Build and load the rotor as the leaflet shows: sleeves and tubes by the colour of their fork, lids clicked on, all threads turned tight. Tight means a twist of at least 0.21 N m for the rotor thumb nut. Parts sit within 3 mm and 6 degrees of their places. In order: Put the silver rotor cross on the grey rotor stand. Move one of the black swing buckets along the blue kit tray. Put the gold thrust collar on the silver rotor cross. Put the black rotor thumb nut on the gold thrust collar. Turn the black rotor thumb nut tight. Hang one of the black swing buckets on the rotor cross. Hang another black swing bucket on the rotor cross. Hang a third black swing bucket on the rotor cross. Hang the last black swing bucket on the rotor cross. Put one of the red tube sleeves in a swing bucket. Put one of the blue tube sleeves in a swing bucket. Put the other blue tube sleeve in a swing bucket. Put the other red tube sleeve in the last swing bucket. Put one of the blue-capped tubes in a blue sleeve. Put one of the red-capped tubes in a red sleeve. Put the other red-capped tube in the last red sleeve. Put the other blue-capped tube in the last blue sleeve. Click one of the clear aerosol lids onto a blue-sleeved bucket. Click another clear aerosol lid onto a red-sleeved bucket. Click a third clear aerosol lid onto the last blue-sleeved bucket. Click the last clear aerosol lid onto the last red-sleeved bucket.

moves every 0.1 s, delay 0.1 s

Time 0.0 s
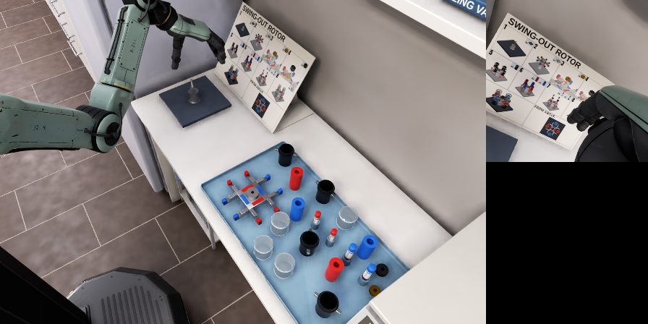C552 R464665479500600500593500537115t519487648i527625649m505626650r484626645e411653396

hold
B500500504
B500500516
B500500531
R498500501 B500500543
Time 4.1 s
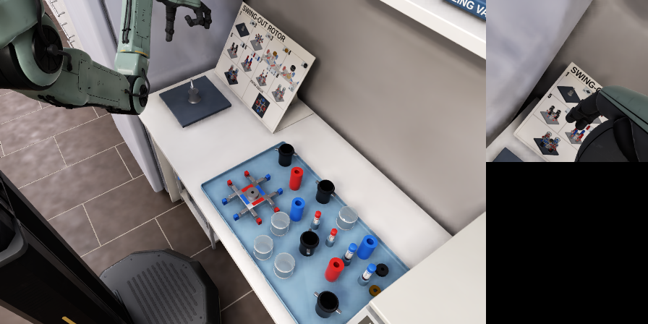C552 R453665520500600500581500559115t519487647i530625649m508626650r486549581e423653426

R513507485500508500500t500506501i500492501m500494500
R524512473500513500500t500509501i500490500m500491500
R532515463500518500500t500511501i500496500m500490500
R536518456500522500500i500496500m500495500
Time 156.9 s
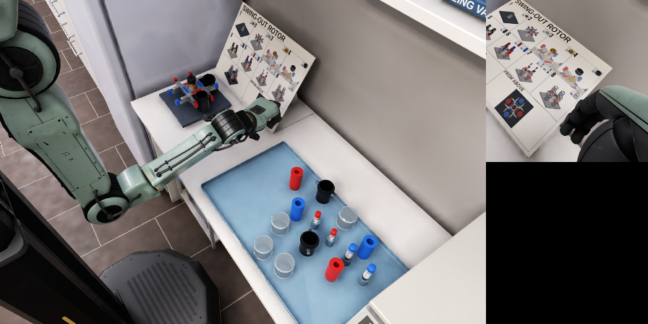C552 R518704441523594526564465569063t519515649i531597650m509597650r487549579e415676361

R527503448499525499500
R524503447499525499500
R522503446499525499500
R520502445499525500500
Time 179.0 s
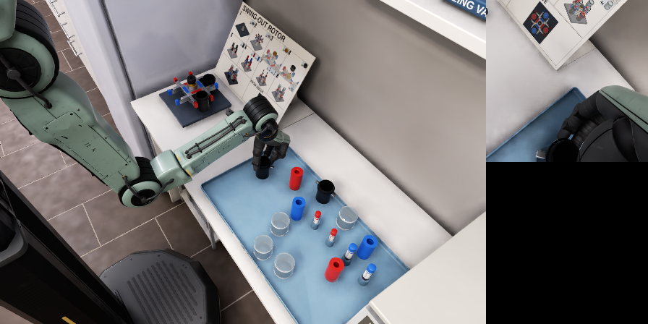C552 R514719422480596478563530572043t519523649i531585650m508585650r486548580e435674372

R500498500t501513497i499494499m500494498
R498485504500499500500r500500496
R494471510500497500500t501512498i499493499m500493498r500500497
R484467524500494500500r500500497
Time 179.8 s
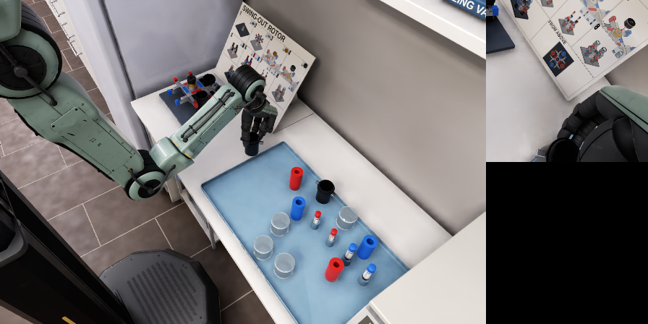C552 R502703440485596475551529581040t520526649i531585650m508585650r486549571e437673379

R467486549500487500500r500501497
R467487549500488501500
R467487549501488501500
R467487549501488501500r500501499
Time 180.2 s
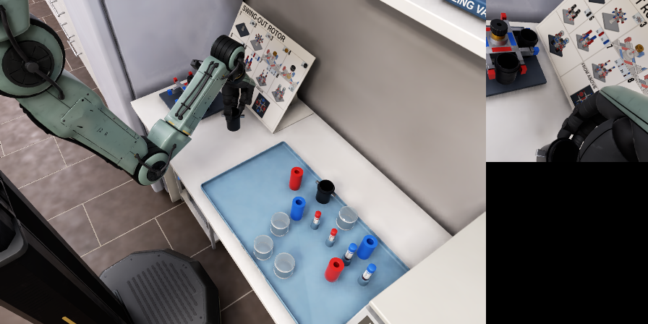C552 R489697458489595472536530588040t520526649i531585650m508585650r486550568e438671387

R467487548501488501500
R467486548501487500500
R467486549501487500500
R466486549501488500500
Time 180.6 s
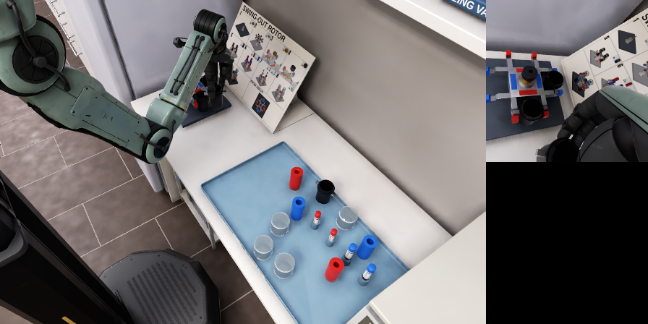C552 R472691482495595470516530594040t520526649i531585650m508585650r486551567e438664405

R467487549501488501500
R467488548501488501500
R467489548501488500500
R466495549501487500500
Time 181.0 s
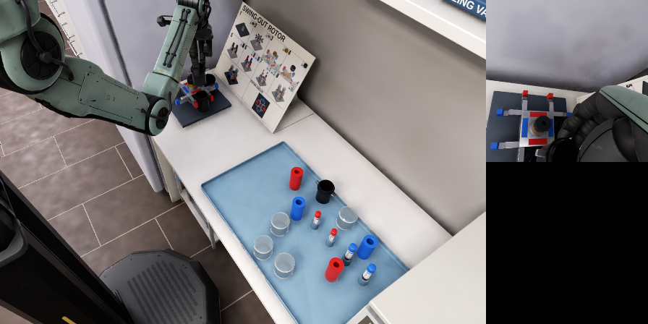C552 R457686504500595470498530595040t520526649i531585650m508585650r486551567e435655421

R467504548501488501500
R473518540501490501500
R481530529502492500500
R490533515502496500500
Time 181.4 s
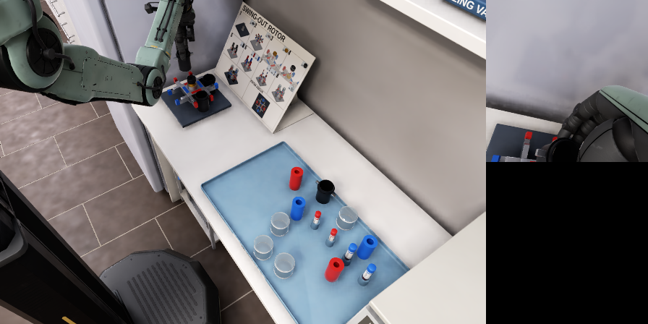C552 R445688521505595469483531593040t520526649i531585650m508585650r486551567e433647431

R497528505
R501516500
R501505499501500500500
hold
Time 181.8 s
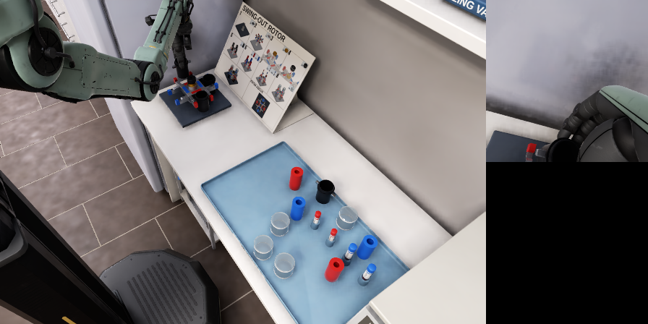C552 R442700525506595471479530593040t520526649i531585650m508585650r486551567e431647432

hold
R500501500501499499500
R500502501502499498500
R500507500
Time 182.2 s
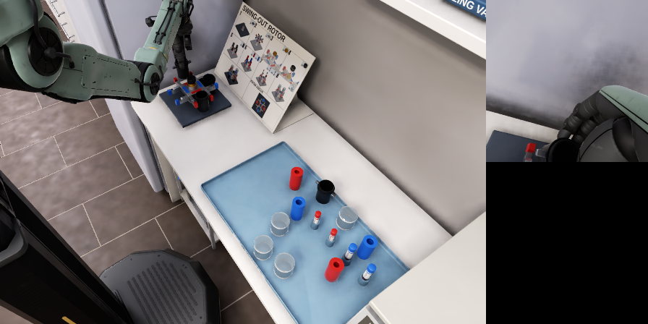C552 R442700526507596472479529593040t520526649i531585650m508585650r486551567e431648431

R500513500
R500518500
R500521500
R500521500
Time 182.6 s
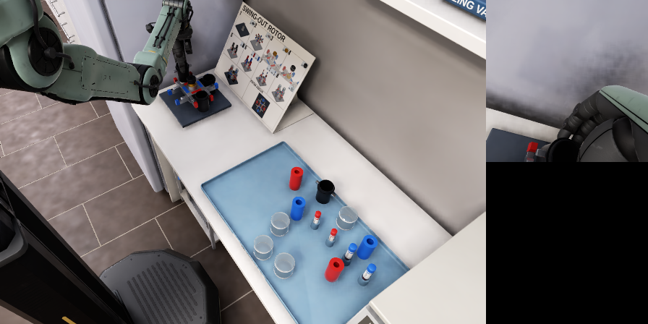C552 R442706526508596472479529593040t520526649i531585650m508585650r486551567e430648431

R500519500
R500515500
R500511499
R500505499
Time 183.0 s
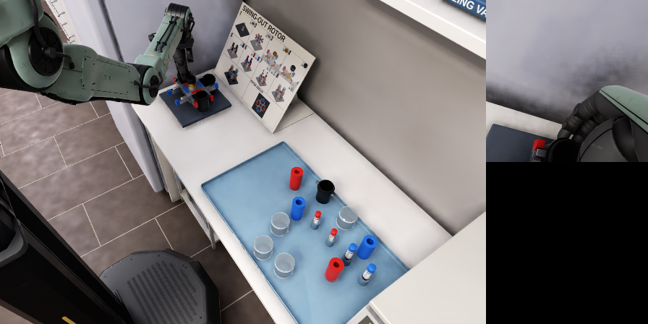C552 R442715526508596472479529593040t519526649i531585650m508585650r486551567e430648430

R500502500
hold
hold
Rt501506499i500497499m500497499
Rt500499500i500499500m500499500
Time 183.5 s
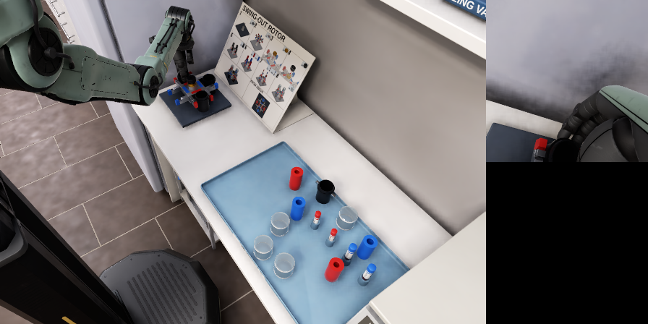C552 R442716526508596473479528593042t520524649i531585650m508585650r486551567e430648430

Ri500501500m500501500
hold
Rt500499500i500501500m500502500
Ri500502500
Rt500495500i500506500m500505500r500500501
Rt500493500i499509500m500508500r500498506
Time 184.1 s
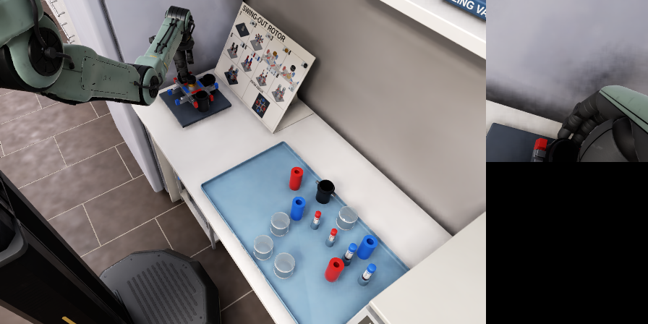C552 R442716526508596473479529593047t519522649i531589650m508589650r486551567e430648430

Ri500508500m500508500r500499506
Ri500504500r500499507
Rr500499506
Rr500499505
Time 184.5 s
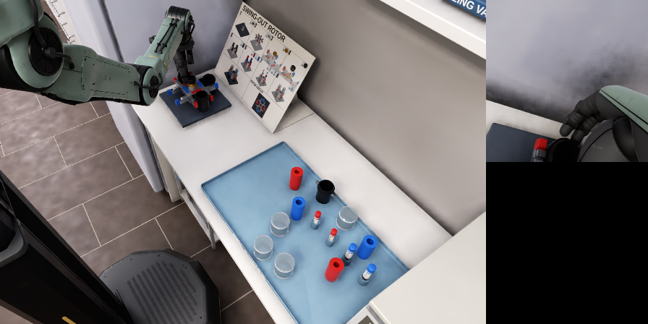C552 R442716526508596473479528593060t519517649i531596650m508596650r486550575e430648430

Rr500499503
hold
R500499500
R500499501
hold
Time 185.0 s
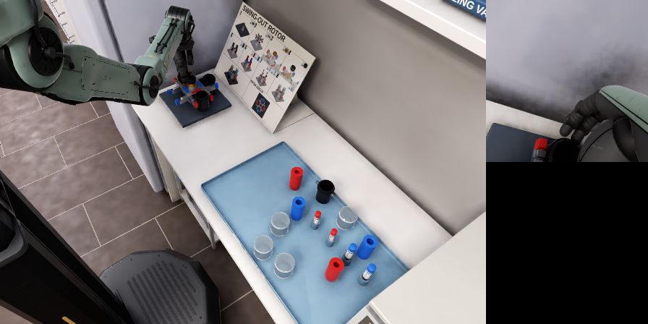C552 R442716526508596473479528593061t519516649i531596650m508596650r486548579e430648430

R500499501
R500494501
R500485501r500500501
R500473500
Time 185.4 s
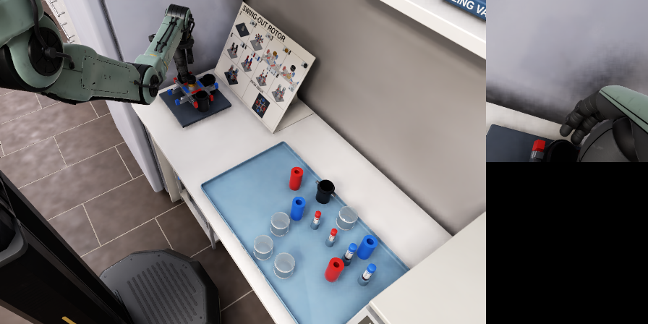C552 R442712526508596473479528594061t519516649i531596650m508596650r486548579e430648431

R500461499
R507463492501502500500
R520476478502506501500
R530488467503509501500
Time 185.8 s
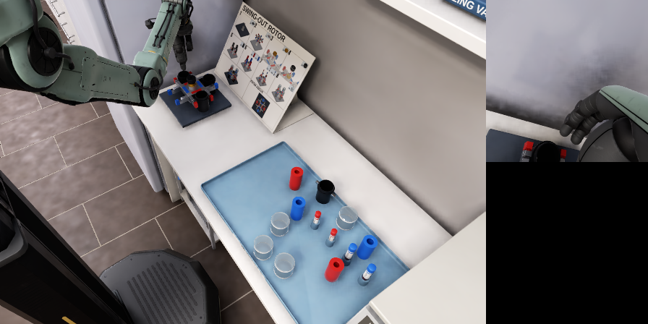C552 R446698522507597475483526595061t519516649i531596650m508597650r486548580e432651427

R536495460505511501500
R539499455505512501500
R540502454505512501500
R540503454506512500500
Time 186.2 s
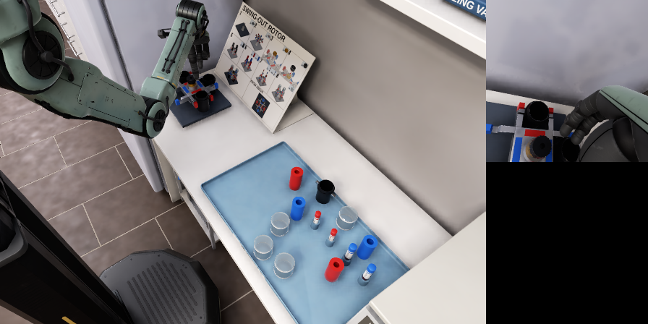C552 R462697504501599483499517599061t519516649i531596650m508597650r486548580e435663409

R540503454506513500500
R541503454505513500500
R540503454505512499500
R540503454505512498500
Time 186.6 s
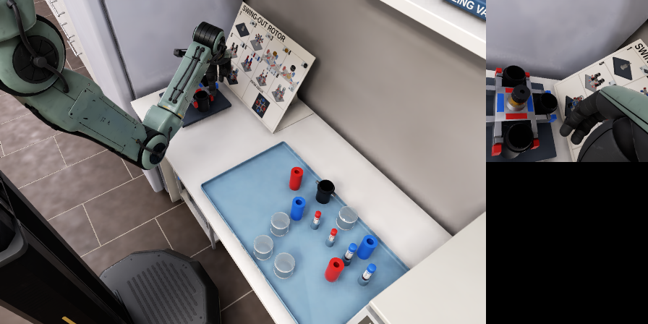C552 R480697484499600493518507598061t519516649i531596650m508597650r486548580e435670391

R540503454505513498500
R539503454506513498500
R539503454505513498500
R539503455505512497500
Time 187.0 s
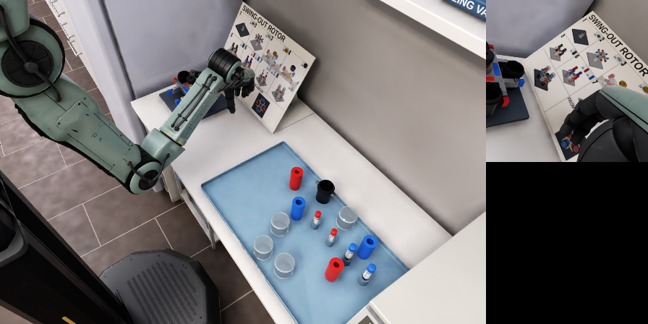C552 R496698467501600501535498594061t519516649i531596650m508597650r486548580e433673381

R539503455505512497500
R539503455505513497500
R539502455505513496500
R539503455504513496500
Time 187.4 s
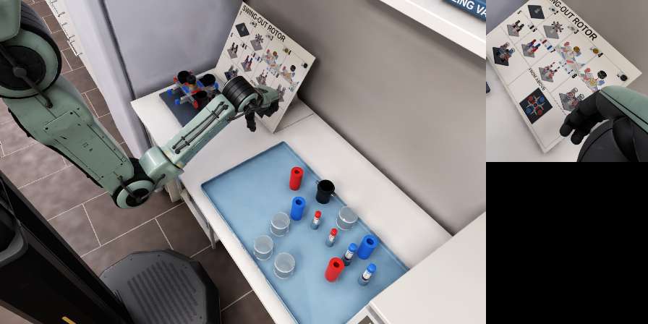C552 R516699445507599511554487583061t519516649i531596650m508597650r486548580e430675370

R539503456504513495500
R538503456504512495500
R538503455504512495500
R539503456504513495500
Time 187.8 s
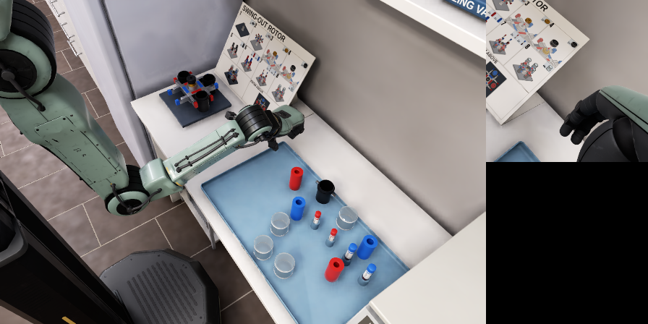C552 R531700428514598515566479572061t519516649i531596650m508597650r486548580e429675367

R539503456504513495500
R538504456504512495500
R536507459503512495500
R532509463502511495500
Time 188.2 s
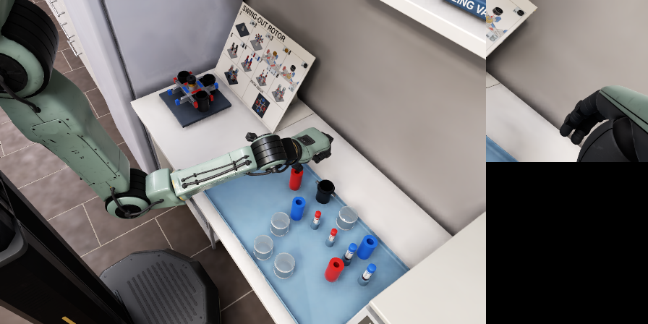C552 R549702408524595519577470557061t519516649i531596650m508597650r486548580e431675364

R524511472501509496500
R516513482501506497500
R508509492
hold
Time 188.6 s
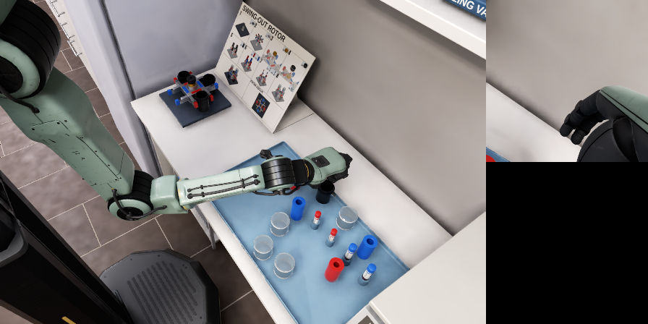C552 R559707397530593518581465547061t519516649i531596650m508597650r486548580e434675363

hold
hold
hold
hold
R501514500500500499500t500497500i500503500m500503500
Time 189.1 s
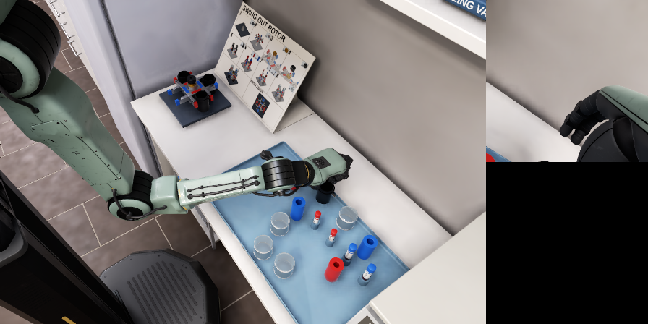C552 R559707397531593518581464547061t519516649i531596650m508597650r486548580e434675363

R501527499500499499500
R500529499t500497500i500503500
R501523499
R500514500
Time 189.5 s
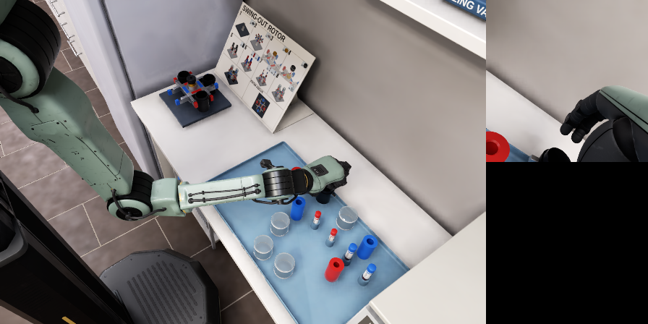C552 R559716397531593518580464548066t519514649i531599650m508599650r486548580e434675363

hold
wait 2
Rt500502500i500499500m500498500
Rt500506500i500495500m500495500
hold
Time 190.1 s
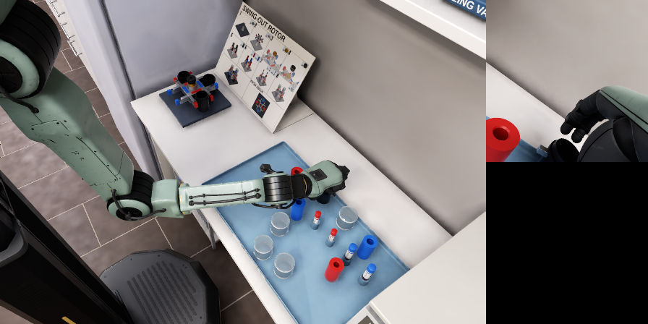C552 R559719397531593518580464548067t519513649i531599650m508599650r486548580e434675363

Ri500495500m500495500
Rt500504500i500495500m500495500
Ri500495500m500495500
Rt500504500i500494500m500495500
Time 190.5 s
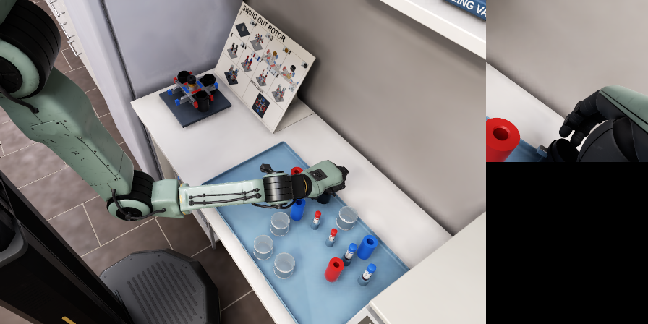C552 R559719397531593518580464548052t519520649i531592650m508591650r486548580e434675363

Rt500504500i500494500m500495500
Rt500504500i500494500m500495500
Rt500504500i500494500m500499500
Rt500503499i500498499m500499499
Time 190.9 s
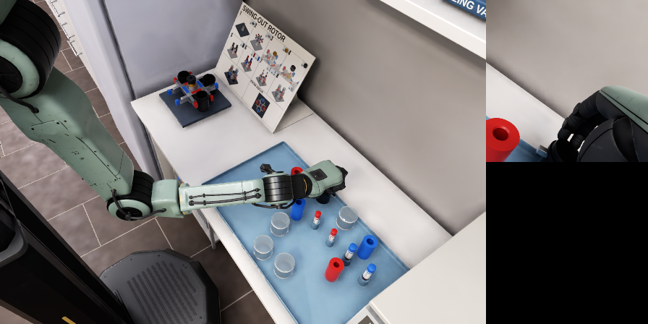C552 R559719397531593518580464548044t520523649i531586650m508587650r486548580e434675363

Rt501508499i499497499m500497499r500500497
Rt501513498i499495499m500494499r500500496
Rt501513498i499494499m500494499
R500497500t501514498i499492499m500493499r500500496
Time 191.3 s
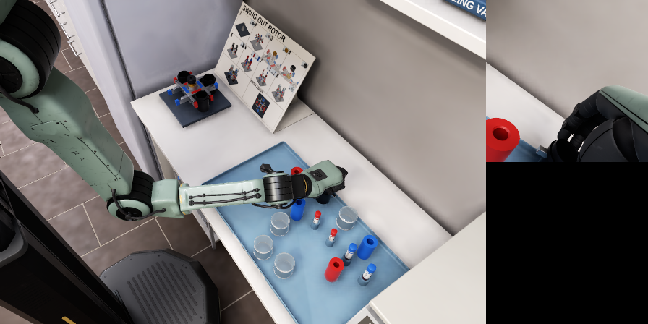C552 R559719397531593518580464548042t519524649i531585650m508586650r486548577e434675363

R499483501m500493498
R497467503r500500497
R488456511r500501497
R477453519500501500500
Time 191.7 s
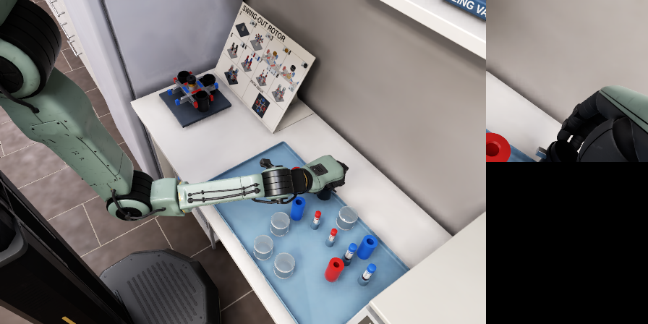C552 R558710398531593518580464547040t519525649i531584650m508585650r486548573e432675363

R467462528r500501497
R459476536500501500500
R455488539500501500500t501514497r500501497
R454494540500501500500
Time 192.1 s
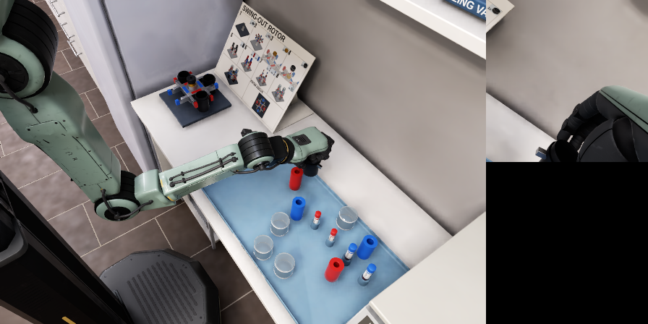C552 R545696409532593517581464546040t519525649i531584650m508585650r486550570e423676363

R455498539500501501500
R457500537501501501500r500501499
R459500535
R460500534500501500500
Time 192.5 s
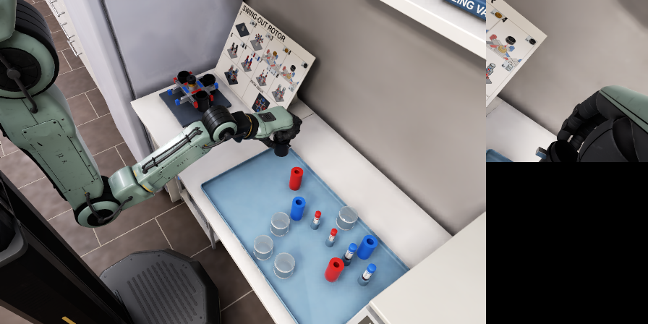C552 R522694428532593516582464544040t519525649i531584650m508585650r486551567e410676358

R461501533
R463500533
R463500532501501501500
R463500532
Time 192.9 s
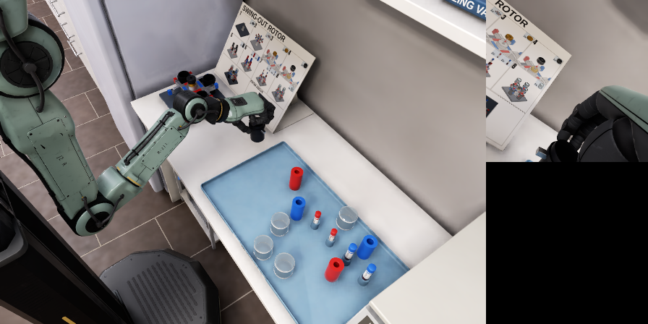C552 R507694441533593515582463543040t519525649i531584650m508585650r486551567e409676354

R463500532
R462500533500501501500
R461500534
R460500536
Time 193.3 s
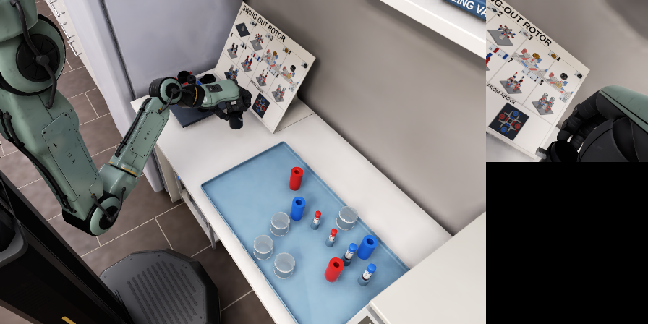C552 R487694457533593515584463541040t519525649i531584650m508585650r486551567e414676357

R457501538500501501500
R454500539
R453500540500501501500
R454500541500501501500
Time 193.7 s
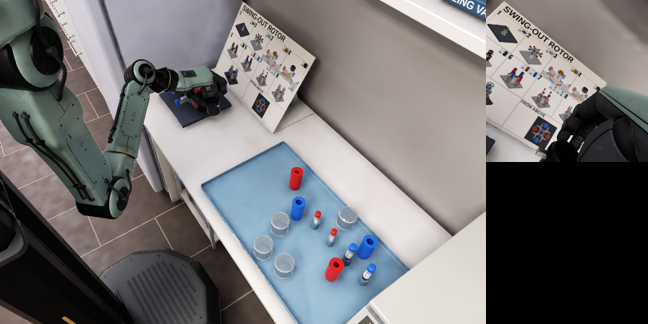C552 R467694474534593515584463539040t519525649i531584650m508585650r486551567e416676369

R454500541500501501500
R454501540500501501500
R456503537
R462506533500501501500
